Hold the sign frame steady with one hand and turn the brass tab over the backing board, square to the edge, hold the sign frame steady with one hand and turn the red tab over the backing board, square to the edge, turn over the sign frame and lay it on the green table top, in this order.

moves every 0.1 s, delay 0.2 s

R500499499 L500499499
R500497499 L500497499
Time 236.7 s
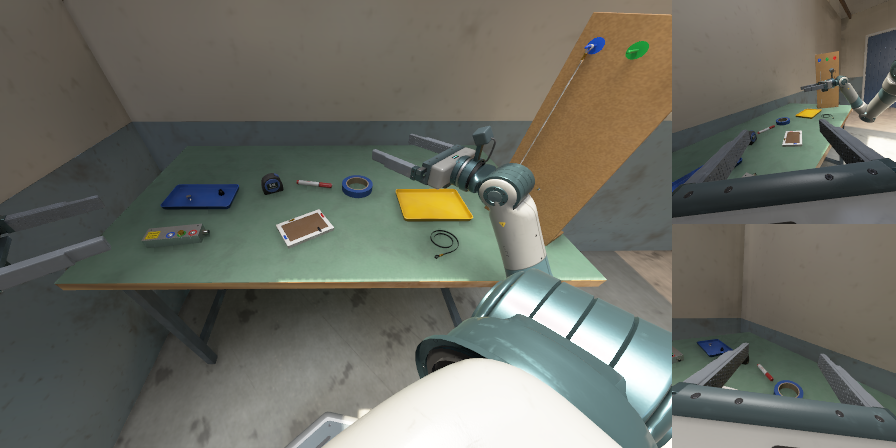C543 R537568395436507577577500564128e613630303 L400570327578507563563498422128e357605211

R500492499e500492501 L500492499e500493501
R501483499e500484500 L500484499e500484501
R501474498e500476501 L501474499e500476501
R501467498e501471505 L501467498e499471502
R500467498e501470506 L501466498e499471503
R500469499e500471505 L500469499e499472502
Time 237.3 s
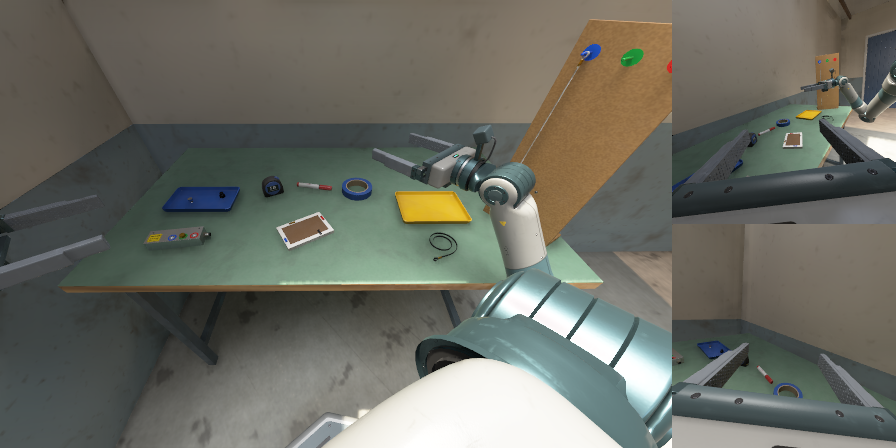C543 R537567395436507577577500564128e614630303 L400569327578507563563498422128e357605211

R500472499e500473502 L500472499e500473502
R500472499e499474501 L500473499e500474501
R500473499e499474500 L500474499e501474501
R500473499e499474499 L500473499e501474501
R501472499e499473500 L500472499e501473501
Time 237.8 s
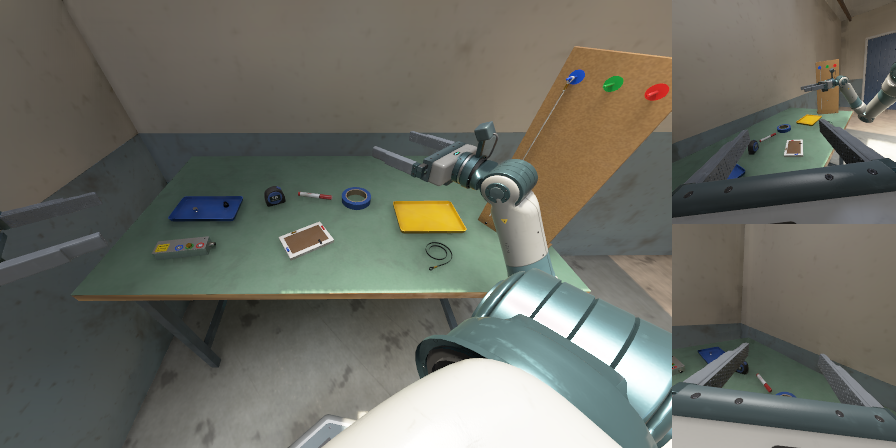C543 R537566395436507577577500564128e614629305 L400568327578507563563498422128e357604211

R501472499e500473500 L501472498e500473501
R501475499e499475498 L501475498e501475500
R500482498e498480495 L501482498e502480499
R500490498 L500490499
hold
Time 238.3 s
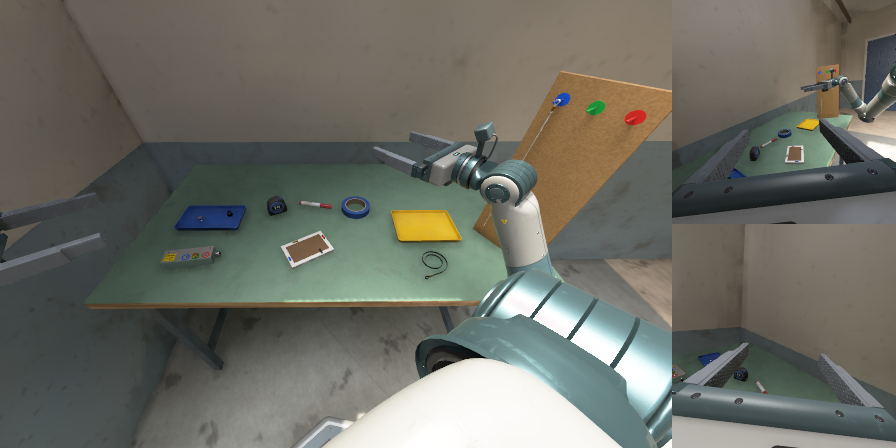C543 R537566395436507577577500564128e614629304 L400568327578507563563498422128e357605211

hold
hold
hold
hold
R492510507497497497480 L512511506499501503500
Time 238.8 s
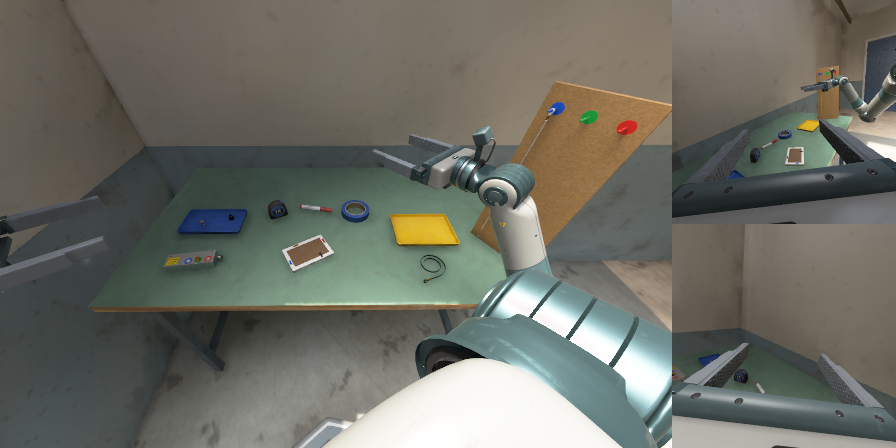C543 R537568395436507577577500564128e614630303 L400570327578507563563498422128e358605211

R482523515494494493460 L524524514497502505500
R471536521491490489468 L536537523495502507500
R465542521490487488478 L542543528494502508500
R462544516490485487500 L545545530494502509500
R460543511491484487479 L546546530495503510500
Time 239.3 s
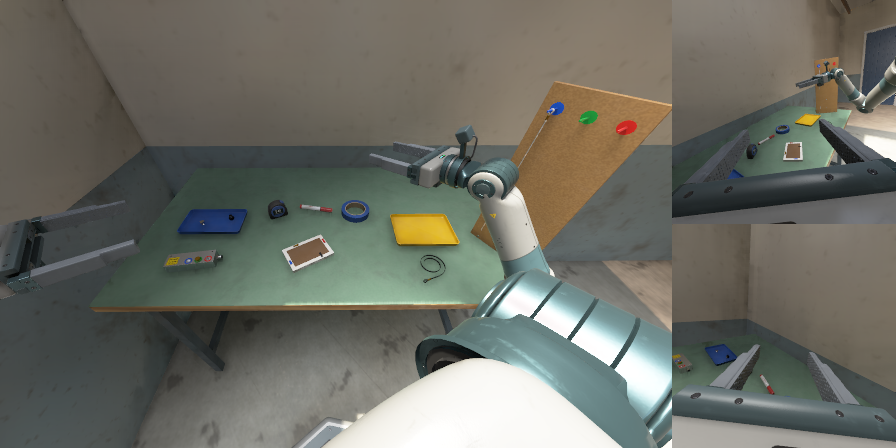C543 R531576400432517571572499569072e615627307 L408578333578513561562499421128e359607215

R458543505492483487500 L546545530495503510500
R457541502493482487482 L546546530494502509500
R458541498494481488500 L545545531494502509500
R459539494495481489500 L545545531494502509500
R460538491496481490500 L545545530494502509500
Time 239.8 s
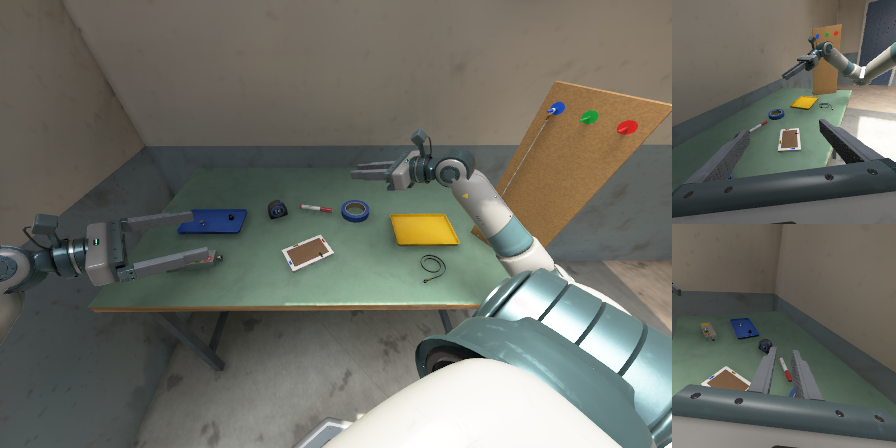C543 R513594404423538551553496584028e618616319 L426597346578528556559500419128e364609228

R461536488496481490500 L545546529494502510500
R465532488497482491500 L544547529494502510500
R471526488498484493500 L543548529494502510500
R481517491499489495500 L542549528494502510500
L541549526494503511500
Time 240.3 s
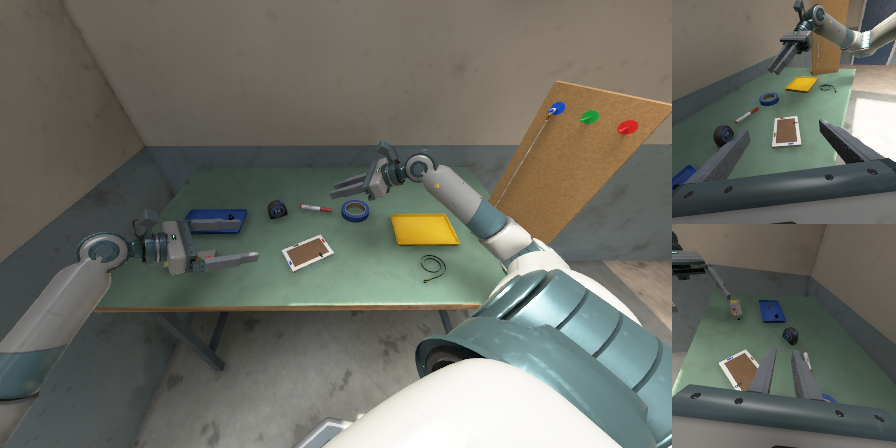C543 R498610401419552527529496596028e613609332 L445617359575543550556500417128e373611244

R497501496 L538549524494503511500
L534548521493503511500
L527545516494502511500
L520538511494502510500
L512526506
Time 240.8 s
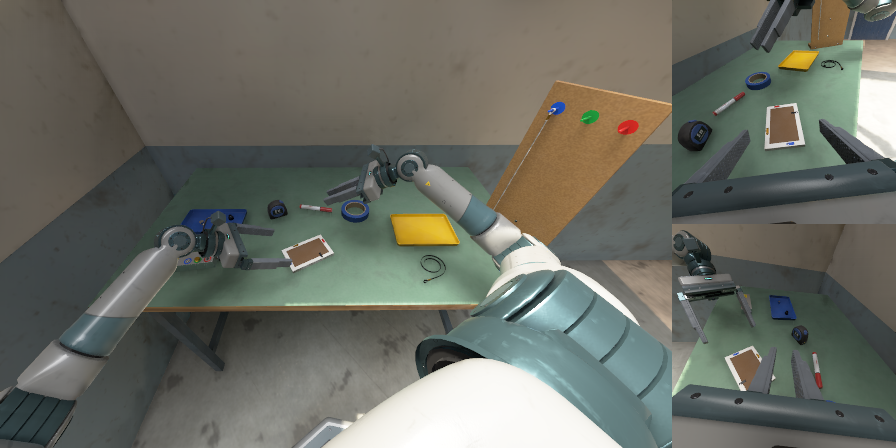C543 R494613399419555521522495597028e610608335 L461638369570558542552500414128e386612260

hold
hold
hold
hold
hold
hold
